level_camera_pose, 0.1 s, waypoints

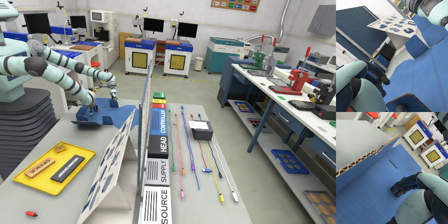R -441 674 1024, 1 100 2, -7 -2 100, 73, tips 14 -3 105, 18 83 105, 4 82 105. L -327 625 1135, 20 92 -34, -47 40 79, 27, tips 15 -12 90, 13 -68 91, 5 -36 62. Base. Camera 1538, 5 51 86, 99 -11 0
R390668506501600502493498600073t500500500i500500500m500500500 L418656534520592466453540579027t500500500i500500500m500500500 B500500500

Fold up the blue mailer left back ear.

R389671506501600500494500600075t500501500i500499500m499506501 L419659527513597478451526583027t499500500i500499500
